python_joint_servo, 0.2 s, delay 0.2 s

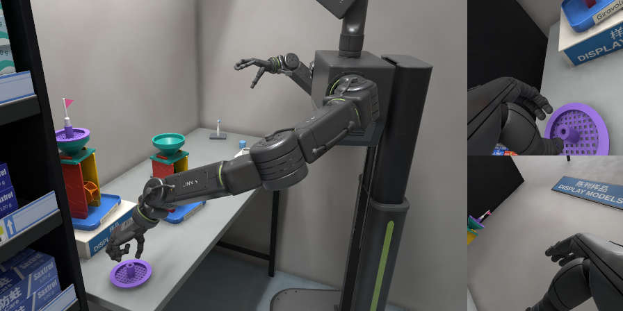R joints -34 35 66 136 109 -52 -32, 351 -372 357, 69 32 -65, 59 27 76, 81, tips 13 -10 103, 18 89 104, 3 90 105, -11 90 102, -24 88 86. L joints 76 54 -103 76 54 -37 56, 618 367 67, 0 0 -100, -98 -18 0, 32, tips 13 -17 104, 20 -62 106, 6 -61 105, -9 -34 56, -18 -33 50. Torso joints 767. Base. Camera 325 1114 675, 4 -91 -40, -100 -5 1
right.servo_j([-0.596, 0.614, 1.145, 2.372, 1.899, -0.902, -0.564])
right.gripper.move(0.081)
right.move_thumb(0.013, -0.010, 0.103)
right.move_index(0.018, 0.089, 0.104)
right.move_middle(0.003, 0.090, 0.105)
right.move_ring(-0.011, 0.090, 0.102)
right.move_little(-0.024, 0.088, 0.086)
left.servo_j([1.331, 0.936, -1.803, 1.322, 0.940, -0.652, 0.983])
left.gripper.move(0.032)
left.move_thumb(0.013, -0.017, 0.104)
left.move_index(0.020, -0.062, 0.106)
left.move_middle(0.006, -0.061, 0.105)
left.move_ring(-0.009, -0.034, 0.056)
left.move_little(-0.018, -0.033, 0.050)
torso.move(0.767)
base.move(0.000, 0.000, 0.000)

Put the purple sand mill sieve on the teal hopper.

right.servo_j([-0.596, 0.615, 1.145, 2.371, 1.898, -0.902, -0.563])
left.servo_j([1.309, 0.921, -1.803, 1.303, 0.920, -0.634, 1.000])
left.move_index(0.020, -0.062, 0.105)
